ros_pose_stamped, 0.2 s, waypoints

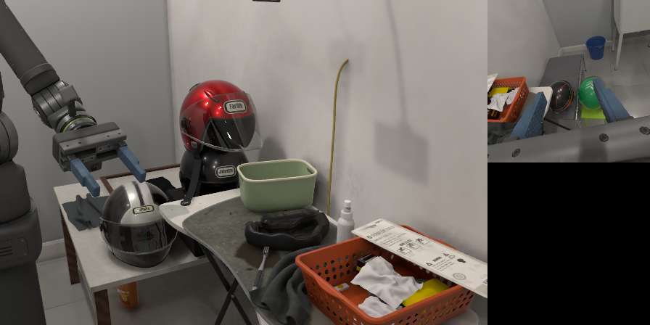R 218 -400 312, 24 -89 -40, -97 -25 -2, 70. Camera 72 -1142 603, 42 84 -34, 89 -45 -1
pose: {position: {x: 0.2183, y: -0.3995, z: 0.3117}, orientation: {x: 0.657, y: -0.516, z: 0.441, w: 0.327}}
gripper: {position: 0.0700}

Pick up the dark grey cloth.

pose: {position: {x: 0.2694, y: -0.3996, z: 0.2902}, orientation: {x: 0.687, y: -0.497, z: 0.437, w: 0.299}}
